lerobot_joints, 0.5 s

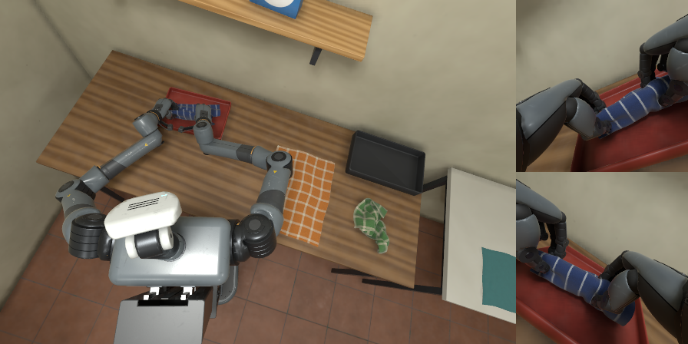R joints 63 33 -88 86 5 -55 111, 671 28 61, 33 19 -93, 94 -7 32, 14, tips 16 25 124, 24 55 125, 6 57 126, -13 40 65. L joints 29 43 -46 94 13 -37 62, 681 141 63, 29 -25 -92, -94 7 -32, 11, tips 17 -30 124, 24 -58 125, 6 -58 125, -13 -40 65. Torso joints 704. Base. Camera 16 -136 1146, 33 -10 -94, 1 -99 11
{"right_j1.pos": 62.6, "right_j2.pos": 33.5, "right_j3.pos": -88.0, "right_j4.pos": 86.2, "right_j5.pos": 5.1, "right_j6.pos": -54.8, "right_j7.pos": 110.7, "right_grip.pos": 15, "right_thumb_x.pos": 16.2, "right_thumb_y.pos": 25.0, "right_thumb_z.pos": 124.3, "right_index_x.pos": 24.2, "right_index_y.pos": 54.8, "right_index_z.pos": 124.7, "right_middle_x.pos": 5.6, "right_middle_y.pos": 56.9, "right_middle_z.pos": 125.6, "right_ring_x.pos": -13.1, "right_ring_y.pos": 40.3, "right_ring_z.pos": 65.1, "left_j1.pos": 29.1, "left_j2.pos": 43.4, "left_j3.pos": -46.0, "left_j4.pos": 93.8, "left_j5.pos": 13.1, "left_j6.pos": -36.8, "left_j7.pos": 61.8, "left_grip.pos": 11, "left_thumb_x.pos": 17.0, "left_thumb_y.pos": -30.4, "left_thumb_z.pos": 123.6, "left_index_x.pos": 24.5, "left_index_y.pos": -57.8, "left_index_z.pos": 124.8, "left_middle_x.pos": 5.6, "left_middle_y.pos": -57.6, "left_middle_z.pos": 124.6, "left_ring_x.pos": -13.1, "left_ring_y.pos": -40.2, "left_ring_z.pos": 65.1, "t1.pos": 704.3, "forward.pos": 0.0, "left.pos": 0.0, "turn_left.pos": 0.0}

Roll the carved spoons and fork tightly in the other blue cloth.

{"right_j1.pos": 62.5, "right_j2.pos": 33.1, "right_j3.pos": -88.0, "right_j4.pos": 86.1, "right_j5.pos": 5.5, "right_j6.pos": -55.5, "right_j7.pos": 110.6, "right_grip.pos": 0, "right_thumb_x.pos": 16.4, "right_thumb_y.pos": 29.8, "right_thumb_z.pos": 123.4, "right_index_x.pos": 24.2, "right_index_y.pos": 53.4, "right_index_z.pos": 124.3, "right_middle_x.pos": 5.6, "right_middle_y.pos": 54.9, "right_middle_z.pos": 124.6, "right_ring_x.pos": -13.3, "right_ring_y.pos": 40.5, "right_ring_z.pos": 64.5, "left_j1.pos": 29.2, "left_j2.pos": 43.5, "left_j3.pos": -46.3, "left_j4.pos": 94.1, "left_j5.pos": 13.5, "left_j6.pos": -37.5, "left_j7.pos": 61.6, "left_grip.pos": 9, "left_thumb_x.pos": 17.1, "left_thumb_y.pos": -32.1, "left_thumb_z.pos": 123.3, "left_index_x.pos": 24.6, "left_index_y.pos": -56.1, "left_index_z.pos": 123.7, "left_middle_x.pos": 5.6, "left_middle_y.pos": -57.5, "left_middle_z.pos": 124.7, "left_ring_x.pos": -13.2, "left_ring_y.pos": -40.2, "left_ring_z.pos": 65.3, "t1.pos": 704.3, "forward.pos": -0.1, "left.pos": 0.0, "turn_left.pos": 0.0}
